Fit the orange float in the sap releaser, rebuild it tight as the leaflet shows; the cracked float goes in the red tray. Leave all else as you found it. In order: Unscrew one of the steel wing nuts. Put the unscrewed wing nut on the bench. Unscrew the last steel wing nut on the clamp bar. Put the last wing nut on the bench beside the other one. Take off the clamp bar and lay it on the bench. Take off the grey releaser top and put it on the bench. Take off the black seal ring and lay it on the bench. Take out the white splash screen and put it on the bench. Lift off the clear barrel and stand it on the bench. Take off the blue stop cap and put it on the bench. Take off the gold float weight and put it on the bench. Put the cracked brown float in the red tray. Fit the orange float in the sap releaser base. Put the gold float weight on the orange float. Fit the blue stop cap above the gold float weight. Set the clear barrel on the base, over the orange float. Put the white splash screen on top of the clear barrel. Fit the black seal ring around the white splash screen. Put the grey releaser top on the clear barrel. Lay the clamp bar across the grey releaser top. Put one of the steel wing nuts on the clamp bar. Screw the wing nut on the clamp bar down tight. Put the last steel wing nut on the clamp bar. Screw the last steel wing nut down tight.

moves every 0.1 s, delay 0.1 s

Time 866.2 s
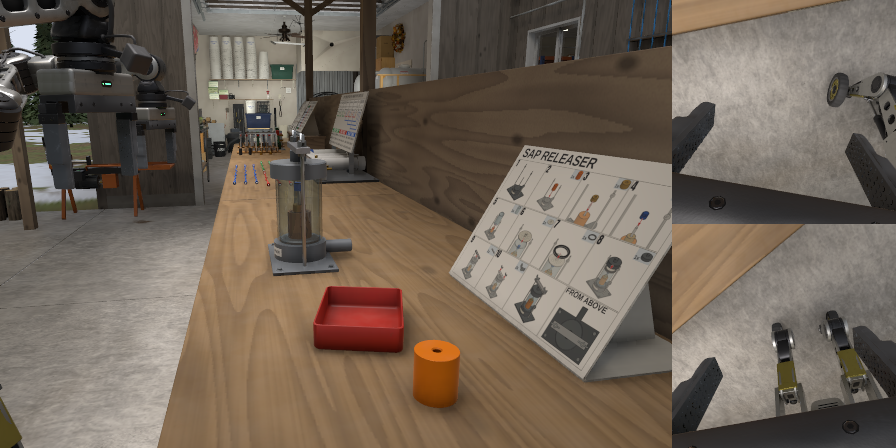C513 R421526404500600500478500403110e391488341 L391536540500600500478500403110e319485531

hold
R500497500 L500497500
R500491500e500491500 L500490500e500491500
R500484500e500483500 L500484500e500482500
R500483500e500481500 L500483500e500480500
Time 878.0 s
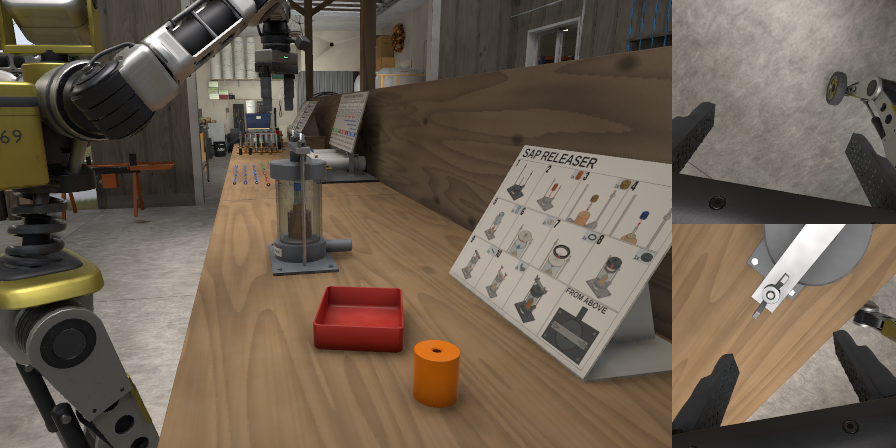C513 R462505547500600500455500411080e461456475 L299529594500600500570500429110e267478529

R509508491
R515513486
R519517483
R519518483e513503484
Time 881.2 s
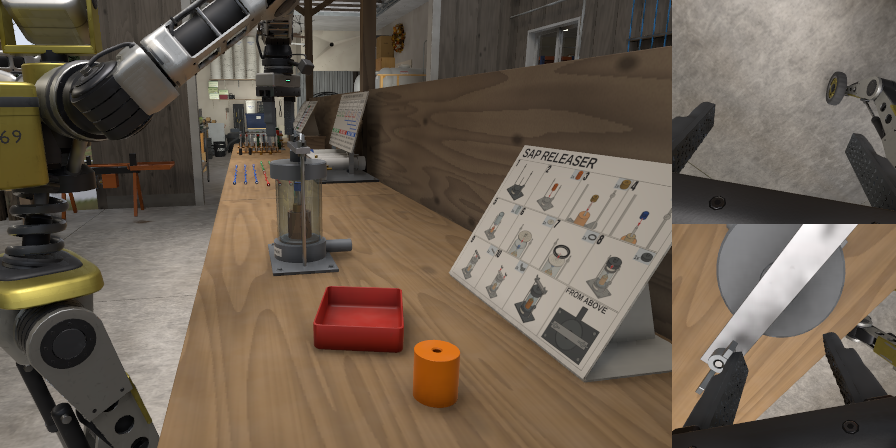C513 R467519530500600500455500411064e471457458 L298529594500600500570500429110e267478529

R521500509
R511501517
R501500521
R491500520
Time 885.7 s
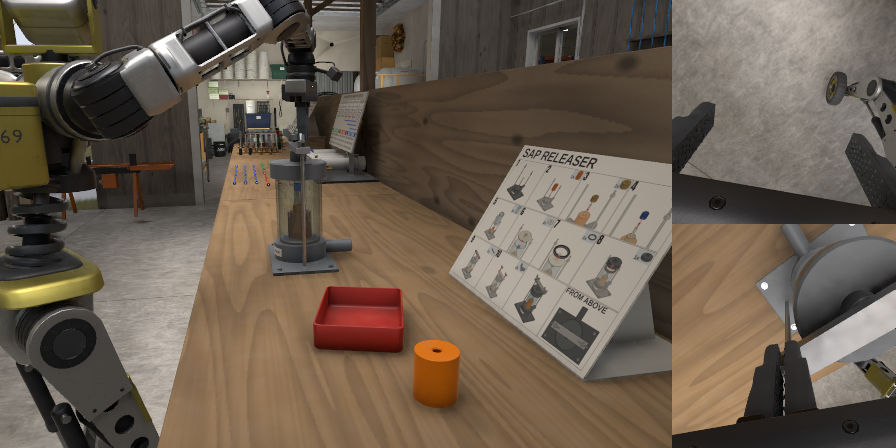C513 R477521543500600500487500401004e470465471 L299529594500600500570500429110e267478529

R500495502500484500500
R500488501500490500500
R501480498500497500500
R503477494500501500500
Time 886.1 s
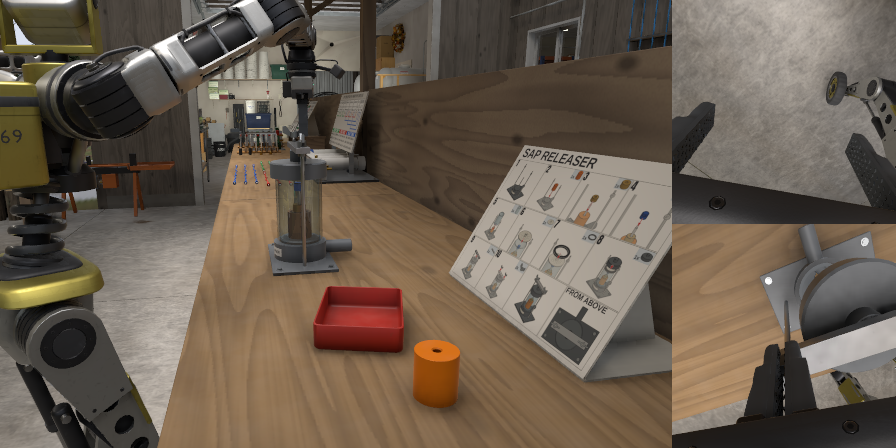C513 R477518544500600500505500400004e469464472 L299529594500600500570500429110e267478529

R508480490500504500500
R515492482500508500500
R521506473500511500500e512497473
R526517466500514500500e516500467
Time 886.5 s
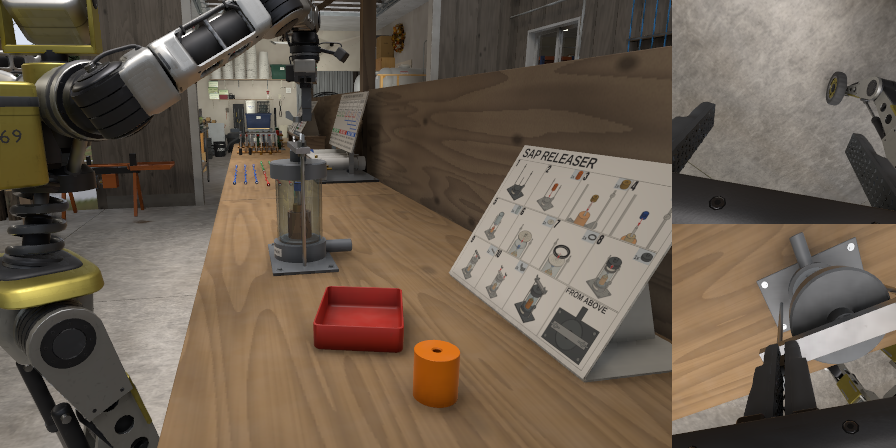C513 R481512538500600500497500400004e472462464 L298529594500600500570500429110e267478529

R529523463500515501500e517505465
R530527462500515501500
R529527462500515500500
R529526462500515500500
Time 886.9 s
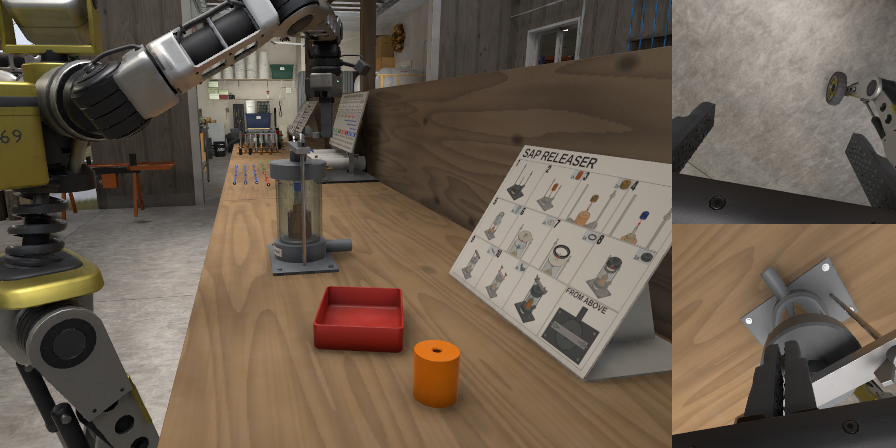C513 R494523521500600500475500403004e479465449 L299529594500600500570500429110e267478529

R529526462500515500500e513518467
R529527462499515500500e512521468
R529528463499515500500e511525470
R526529466500514499500
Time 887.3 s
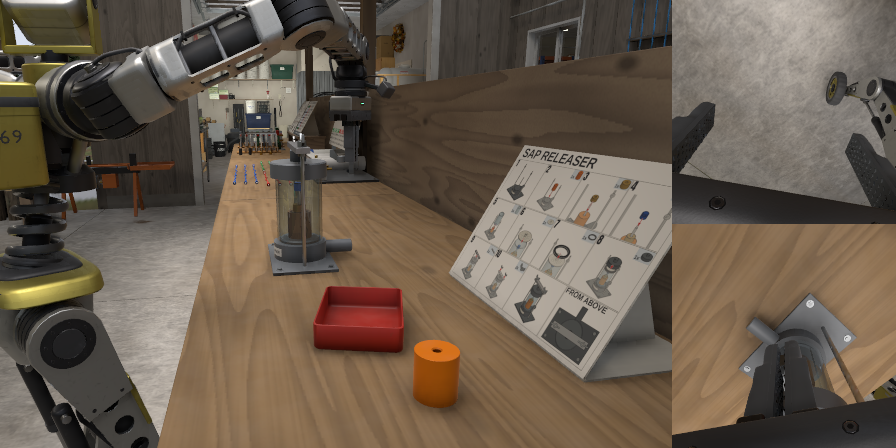C513 R507534505500600500453500412004e485474435 L299529594500600500570500429110e267477529

R523532470500512499500
R518537477500509500500
R514541482500507500500e505524489
R510546488500505500500
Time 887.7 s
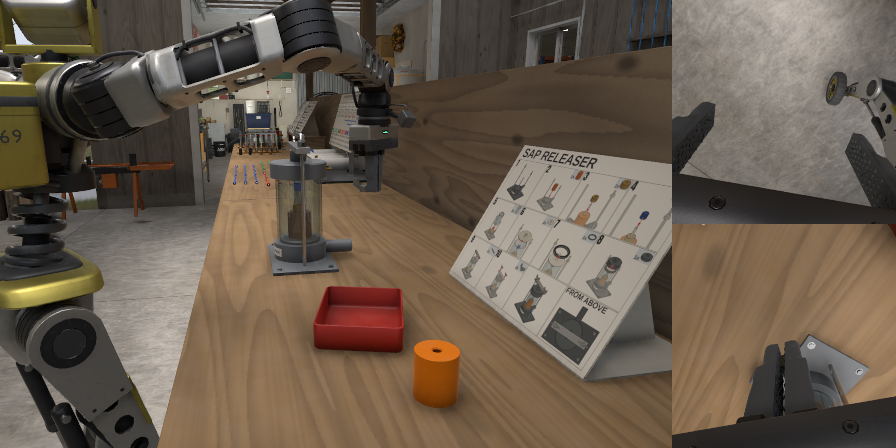C513 R516550493500600500439500421004e487484428 L299529594500600500570500429110e267478529

R506549493500503500500
R503552496
R501552499
R500548500
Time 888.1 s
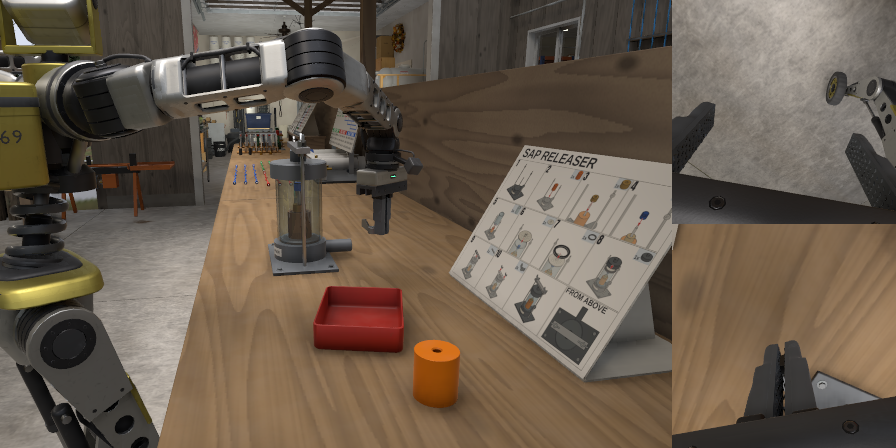C513 R519572490500600499436499423004e489493430 L299529594500600500570500429110e267478529

R499540501
R500528500
R500517500
R500507500e500501503
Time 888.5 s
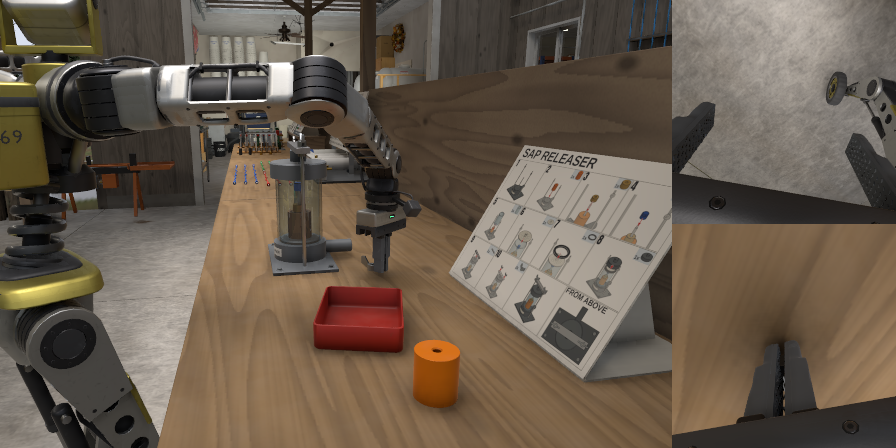C513 R519587490500600500436500423004e489500433 L299529594500600500570500429110e267478529

Re500497502
hold
hold
R500500500500500500516
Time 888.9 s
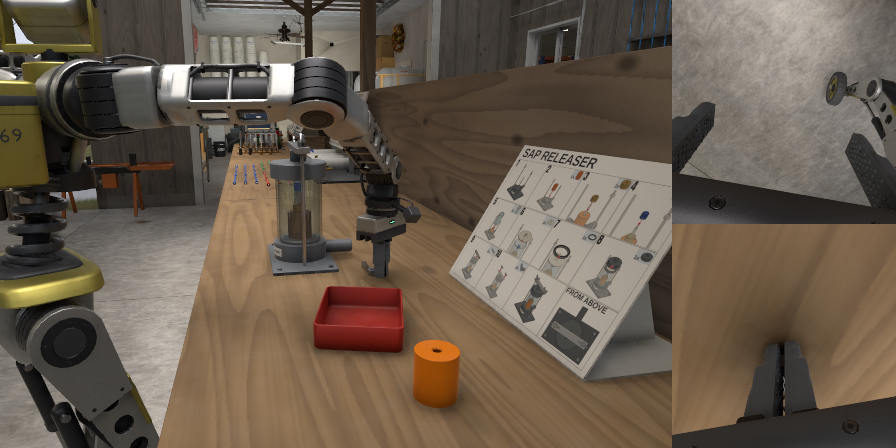C513 R519588490500600500436500423004e489499434 L299529594500600500570500429110e267477529

hold
hold
hold
R500499500
R500490500
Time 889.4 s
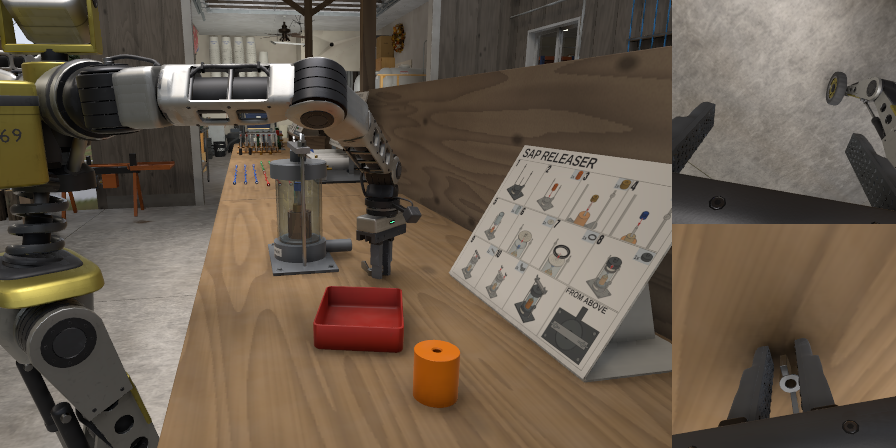C513 R519588490500600500436500423020e489499434 L299529594500600500570500429110e267477529

R500477500
R500462500
R499451500
R497446501500501500500
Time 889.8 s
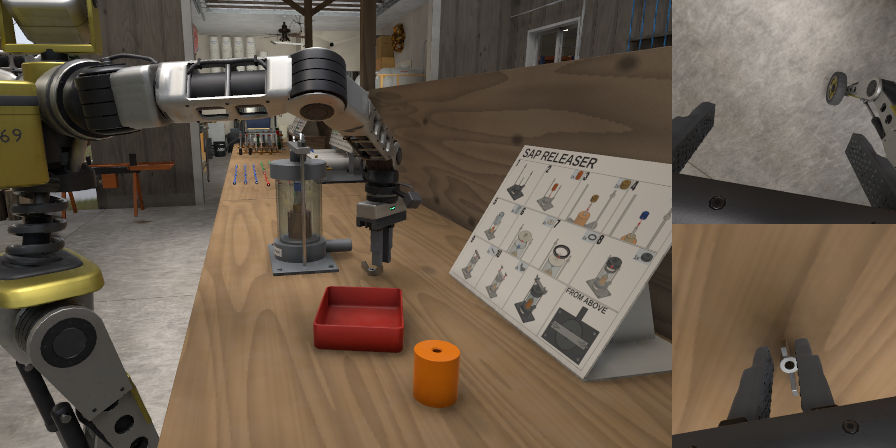C513 R519576490500600500436500423020e489492429 L299529594500600500570500429110e267477529

R494446502500502500500
R491446503500503500500e495477493
R488446504500504501540e494476496
R485447505499506501540
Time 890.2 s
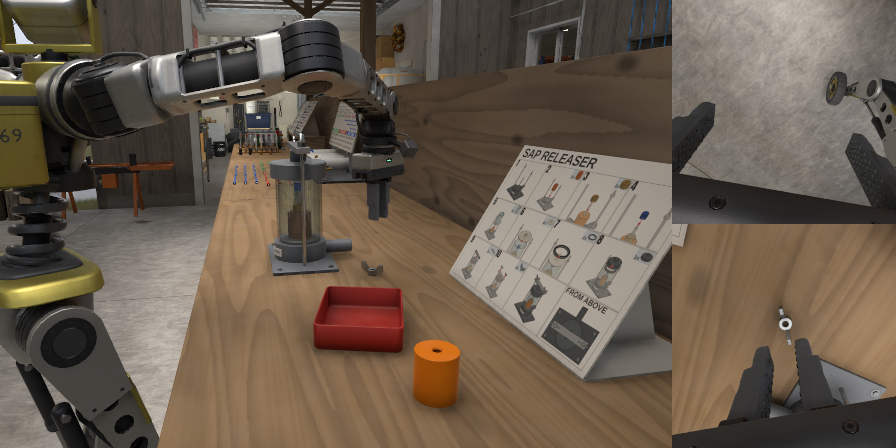C513 R516552491501600501433501425020e487483425 L299529594500600500570500429110e267478529

R482448506499507500540
R480448507500507500515
R479449507500507500500
R478451508500507500500
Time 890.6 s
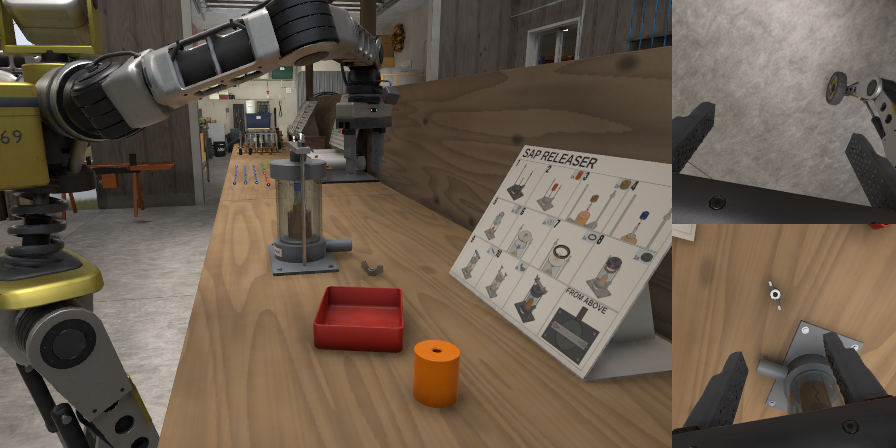C513 R508529494500600500426501433064e484474425 L299529594500600500570500429110e267478529

R476456509500507501500e492478507
R472467509499507501500
R467479511499508500500
R461494513500507500500
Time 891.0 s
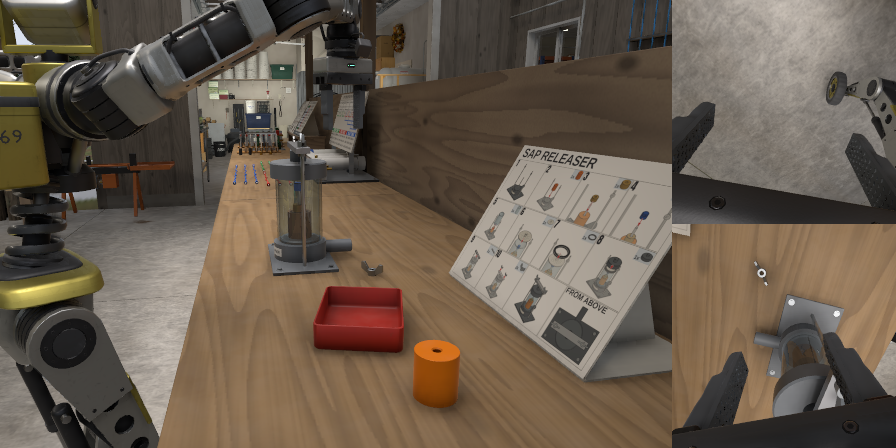C513 R496512497500600500419500441064e481466428 L299529594500600500570500429110e267478529

R459505513500507500500
R466509511500505501500
R476507508500503501500
R488505504
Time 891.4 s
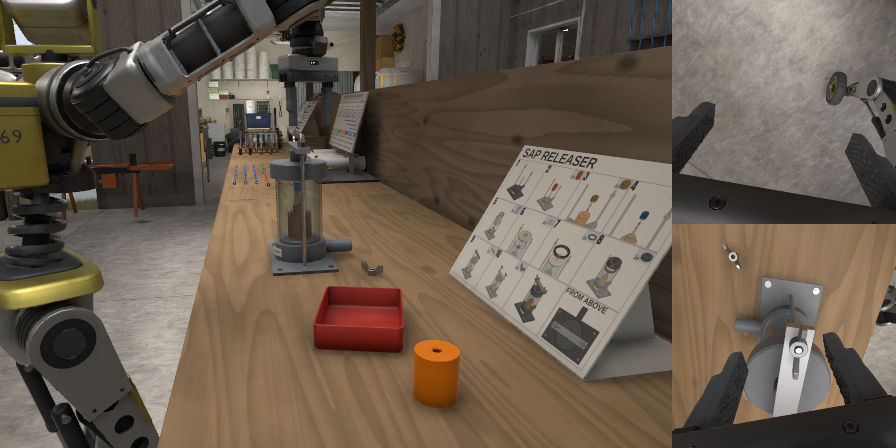C513 R480513502500600499414500449064e480464431 L298529594500600500570500429110e267478529

hold
hold
hold
R505502506501501500500e499497504
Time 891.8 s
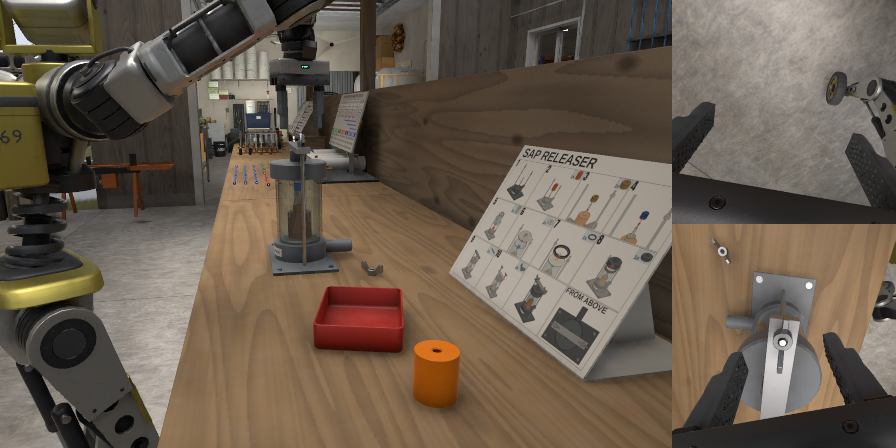C513 R478514503500600500414500449064e480464431 L299529594500600500570500429110e267478529

R509505510
R507511508
R505516503
R509511494
